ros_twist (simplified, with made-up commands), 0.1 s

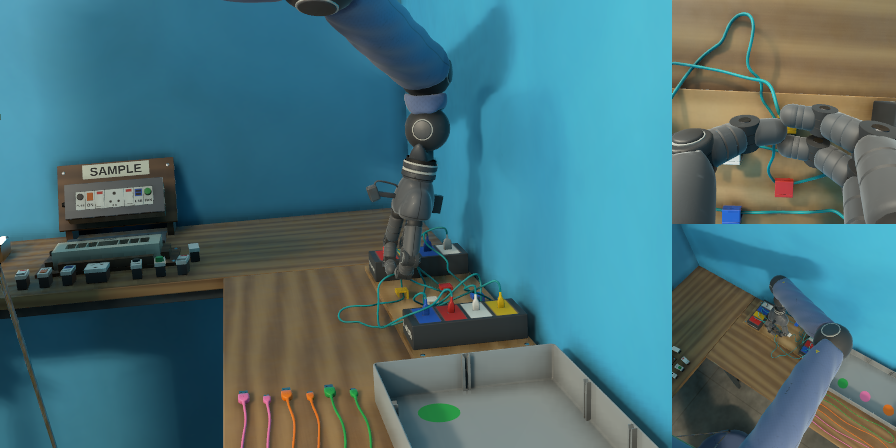R 810 -19 53, -23 3 -97, 16 99 0, 0, tips 0 -9 160, 15 6 161, -15 5 160. Base. Camera 339 -1481 537, 23 94 -24, 96 -26 -6

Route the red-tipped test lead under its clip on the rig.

twist: {linear: {x: 0.016, y: -0.048, z: -0.015}, angular: {x: -0.02, y: -0.07, z: 0.18}}
gripper: {position: 0.000}
thumb: {thumb_x: 0.000, thumb_y: 0.000, thumb_z: 0.000}
index: {index_x: 0.000, index_y: 0.000, index_z: 0.000}
middle: {middle_x: 0.000, middle_y: 0.000, middle_z: 0.000}
cmd_vel: {linear: {x: 0.000, y: 0.000}, angular: {z: 0.00}}
